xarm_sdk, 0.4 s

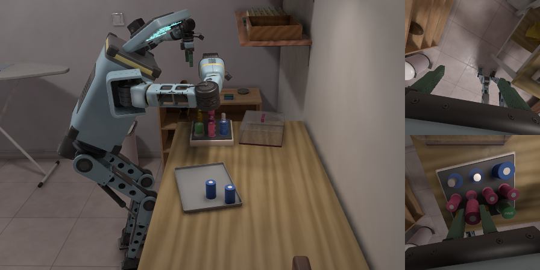R 451 -125 160, 0 0 -100, -23 -97 0, 29. L 437 345 244, 1 0 -100, 0 -100 0, 110. Base. Camera 37 -1865 828, 19 89 -42, 98 -22 -3
right.set_servo_cartesian([451.1, -125.1, 160.0, 180.0, 0.0, -13.2])
right.set_gripper_position(222)
left.set_servo_cartesian([436.8, 345.2, 244.4, 179.7, -0.5, 0.0])
left.set_gripper_position(850)
base.move(0.0, 0.0, 0.0)

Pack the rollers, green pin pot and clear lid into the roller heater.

right.set_servo_cartesian([452.7, -123.5, 153.2, 180.1, -0.1, -13.2])
right.set_gripper_position(0)
left.set_servo_cartesian([436.5, 344.8, 244.5, 179.7, -0.5, 0.0])
